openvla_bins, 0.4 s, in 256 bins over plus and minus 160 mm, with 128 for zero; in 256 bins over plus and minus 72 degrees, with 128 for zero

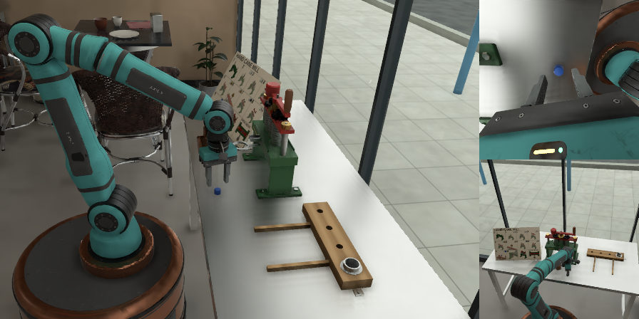R -71 68 1390, -4 87 50, -90 18 -39, 49. Base. Camera 810, 5 -86 -50

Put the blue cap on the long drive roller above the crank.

127 146 140 129 128 128 113 128 128 128
